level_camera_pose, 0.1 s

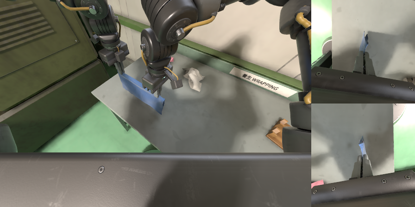R 7 348 266, 0 100 0, -63 0 -78, 2. L -169 349 407, 0 100 1, 63 0 78, 2. Base. Head 0 58. Camera 515, 0 85 53, 100 0 0
R502587316500600500437500422002 L458587352500600501563500578002 B500500500 E500500

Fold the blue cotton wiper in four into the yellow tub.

R504587312500600500437500422000 L460587347500600500563500578004
